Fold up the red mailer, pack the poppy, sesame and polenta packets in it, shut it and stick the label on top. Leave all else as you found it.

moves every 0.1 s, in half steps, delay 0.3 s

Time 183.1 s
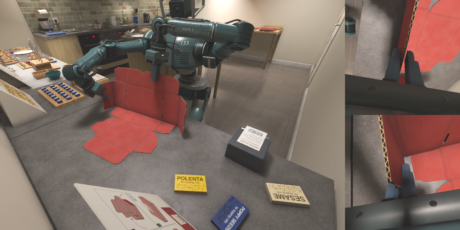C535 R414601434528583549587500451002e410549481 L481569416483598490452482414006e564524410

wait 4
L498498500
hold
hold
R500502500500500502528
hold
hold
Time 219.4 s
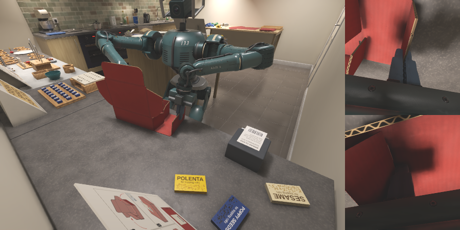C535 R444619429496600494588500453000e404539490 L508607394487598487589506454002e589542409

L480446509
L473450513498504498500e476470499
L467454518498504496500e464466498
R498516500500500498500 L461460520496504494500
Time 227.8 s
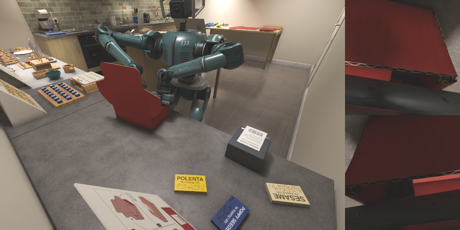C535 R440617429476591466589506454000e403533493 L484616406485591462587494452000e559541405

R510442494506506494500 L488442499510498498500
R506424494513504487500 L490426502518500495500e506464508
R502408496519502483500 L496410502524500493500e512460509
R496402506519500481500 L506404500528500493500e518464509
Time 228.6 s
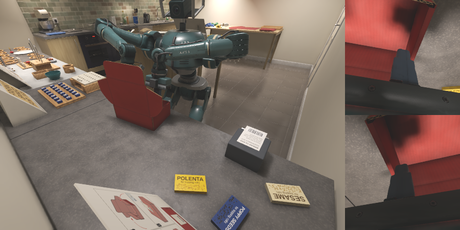C535 R442593430489598481587500451000e404524498 L483593407489598481587500450000e561532407

R450488586502500498500 L602486501
R450488586e473516601 L604488503502500498500e604512531
R450488588504500500500 L604488503e600516539
R454488582504500500500 L596488502502500498500e590522542
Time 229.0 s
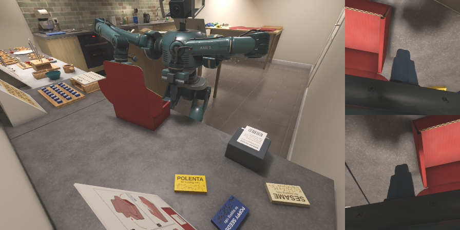C535 R430588450491598483587499451000e393526522 L507588407490598483587500451000e587533411

R472494551 L560494501
L522500501
R496502500
hold
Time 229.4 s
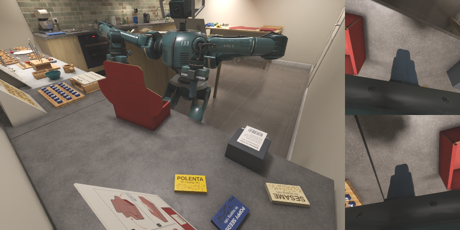C535 R422586466492598484587499451000e390531541 L525585408490598485587501451000e605536418

hold
B502504496
B505511490
B509519483
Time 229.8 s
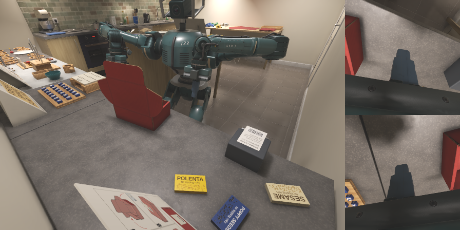C535 R421586466491598485587500451000e390531541 L526585408491598485587500451000e605536418

B512525477
B515529473
B516531471
B516531470
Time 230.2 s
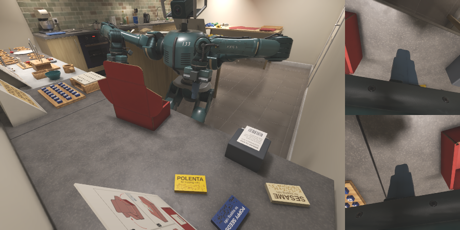C535 R423586464491598485585500447000e396531540 L525585401491598485585500447000e605536408

B515530472
B514527475
B511522480
B507515486
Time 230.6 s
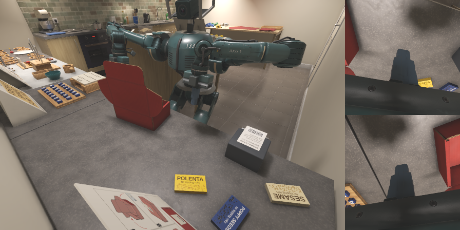C535 R427586460489598486580500440000e406531539 L523585389489598486580500440000e603536389

B503507493
hold
hold
hold
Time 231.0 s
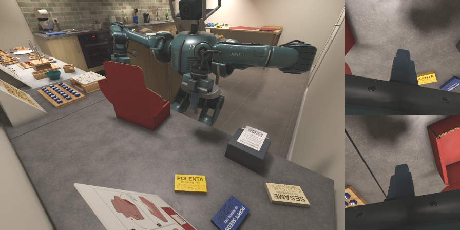C535 R429586458489598487577500436000e411531537 L521586382489598487577500436000e601536378

hold
L514506455498502502512
L526510413494506506523
L533514394494508506500
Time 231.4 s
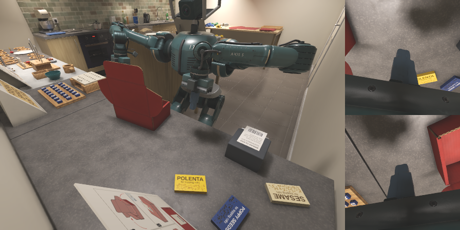C535 R429586458489598487577500436000e411531537 L521585382489598486577500436000e601536379

L531512394492508506522
L531512394492506506500
L533512394492506506516
L531514394492506506500
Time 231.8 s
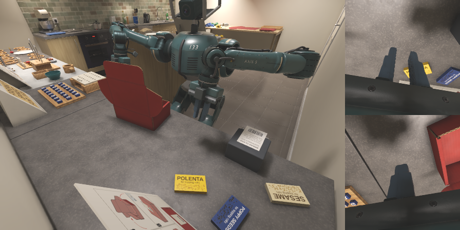C535 R429586458489598486577500436000e411531537 L527588362484597483574501433031e610543381

L531512394492506506515e506504504
L531512394492506506500
L531510394490506506515
L531512394490508506500
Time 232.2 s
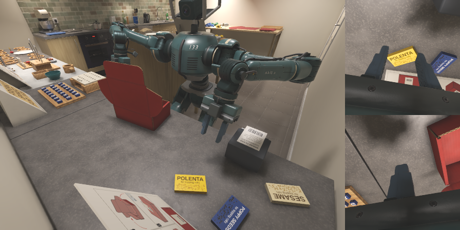C535 R429586458489598486577500436000e411531537 L534591339478596480571501429056e613546383

L529512395492508506514
L529512395492506506500
L528510403492506506500
L517506439
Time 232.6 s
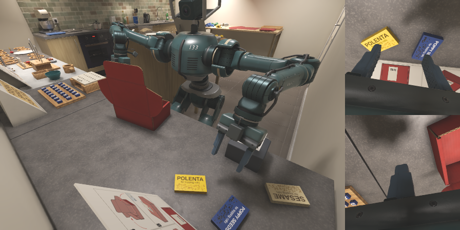C535 R429586458489598486577500436000e411531537 L541593317473593476567501425080e611547381

L505502478496500502500
hold
hold
L498500500500500500500
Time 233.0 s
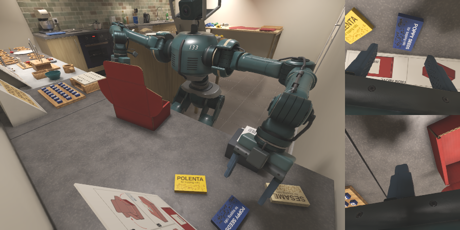C535 R429586458489598486577500436000e411531537 L546595303469592474565500424082e606548379

hold
L492522490e486496493
L483560475
L478580467
L483578475
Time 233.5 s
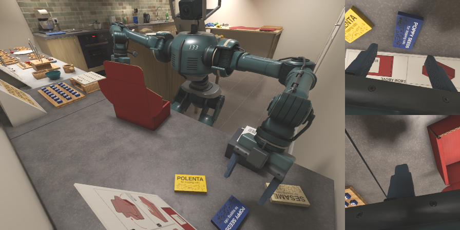C535 R429586458489598486577500436000e411531537 L545595303469591473565500424082e605548378

L487564485
L494554492
L496538496
L498518498
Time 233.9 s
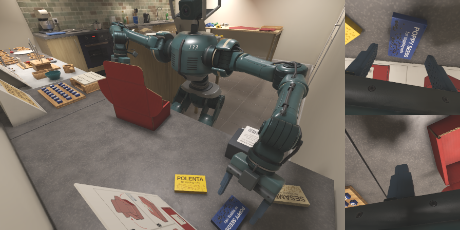C535 R429586458489598487577500436000e411531537 L541611297469591474565500424082e597552375

hold
hold
L500500500500500500467
hold
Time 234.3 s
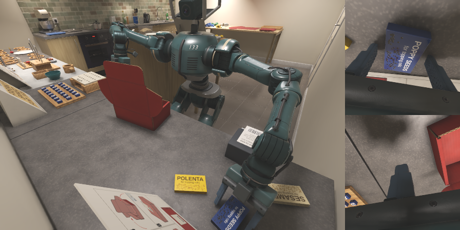C535 R429586458489598486577500436000e411531537 L541617296469591473565500424082e596554374

hold
hold
hold
hold
hold
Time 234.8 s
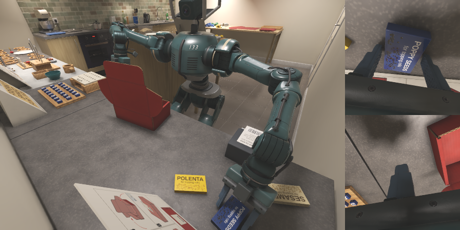C535 R429586458489598486577500436000e411531537 L541617296469591473565500424058e596554374

L500500500500500500492
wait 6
L500498502
hold
hold
hold
L504450502
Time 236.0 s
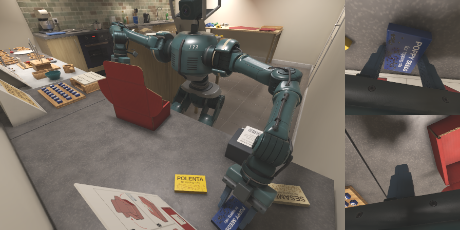C535 R429586458489598486577500436000e411531537 L541617297469591473565500424055e596554374

L506400510e520458509
L505384528502498500500
L500400550504496498500
L490434579506494496500
L481464603506492494500
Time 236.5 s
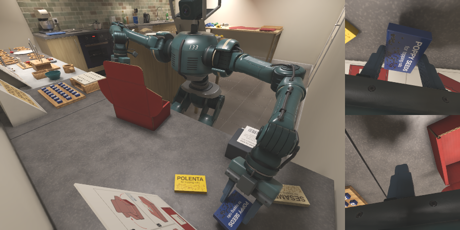C535 R429586458489598487577500436000e411531537 L541607297469591473565500424055e599550375

L477486615508492494500
L475494619508492494500
L475496619508492494500
L473496619510492494500
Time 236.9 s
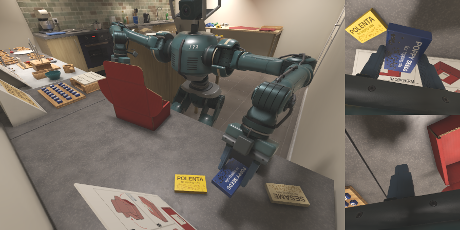C535 R429586458489598487577500436000e411531537 L539591316473593475569500428055e610546381

L475496619510490494500e506488506
L476496621510490494500
L474496621508492494500
L473496619508492494500
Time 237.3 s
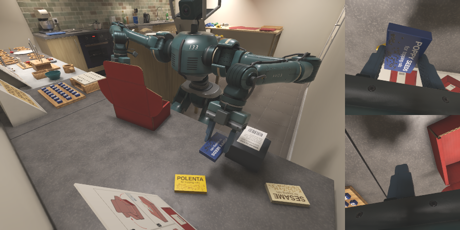C535 R429586458489598487577500436000e411531537 L534590341479595478573500432055e613545383

L473496619510492494500
L469496620510492494500
L457496612506492496500e439458479
L441498603502492498500
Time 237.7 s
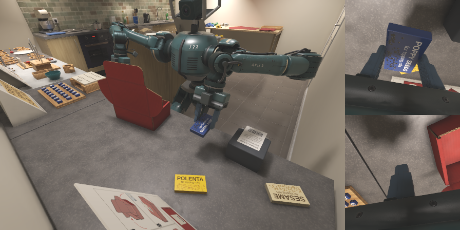C535 R429586458489598487577500436000e411531537 L529589364484597481578500437055e611543382

L422500588498492502500
L407500572496494504500
L397502561494496506500e365456492
L390502555492496506500e362460504
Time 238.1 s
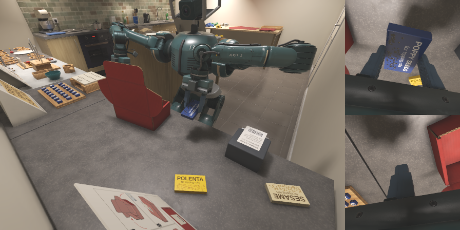C535 R429586458489598487577500436000e411531537 L517588389488598482582499442055e592532377

L390502551490496508500e365468518
L388502551490496508500
L388502551490494508500
L390504551490494508500
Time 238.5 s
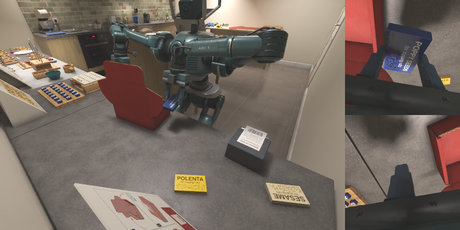C535 R429586458489598487577500436000e411531537 L495588402486596476584499446055e563524377

L396518549490496508500e388500551
L408538544492498506500e400512551
L439574529496498504500e427532531
L473602513
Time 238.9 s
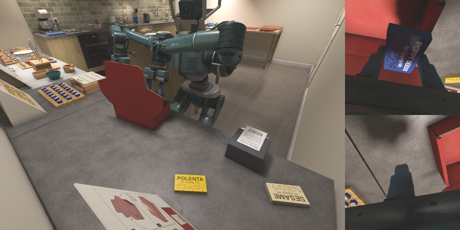C535 R429586458489598487577500436000e411531537 L475588411483593469586499449055e543522384

L494600502
L500582500500502502500
L500560502
L500540502
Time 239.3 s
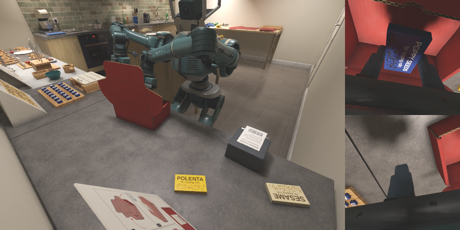C535 R429586458489598487577500436000e411531537 L462605418481592465587500451055e525531391

L500518500
hold
L500500500
hold
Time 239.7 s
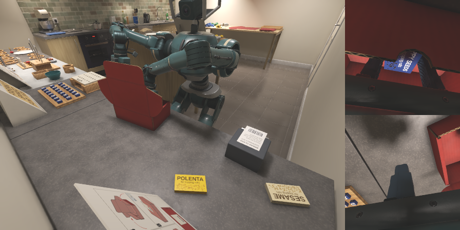C535 R429586458489598486577500436000e411531537 L462616418480591465587500450055e523536391

L500500500500500500517
hold
hold
hold
L500492500
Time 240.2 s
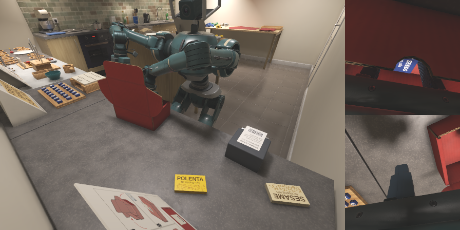C535 R429586458489598486577500436000e411531537 L462616418480591464587500450065e523536391

L500452500e512468501
L500408500500500500504e522446503
L500388498e528442503
L508394496502500498505e534448500
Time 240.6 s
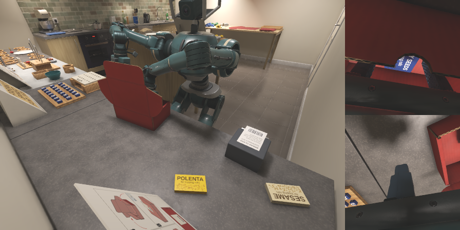C535 R429586458489598487577500436000e411531537 L462612418480591465587500450072e524533391

L545430480504508496500
L586470462508516494500
L608490451512520491500
L610494449512520489500
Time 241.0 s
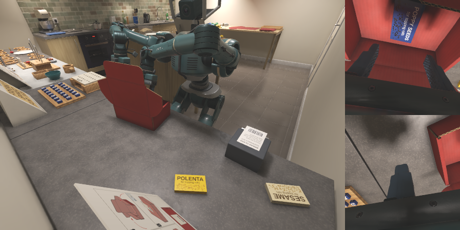C535 R429586458489598486577500436000e411531537 L463592417480592466586500450078e529524391

L610496451512520489500e632514460
L612494451512520489503e639518474
L612494451510520490500e641528483
L610496447510520490500e638536498
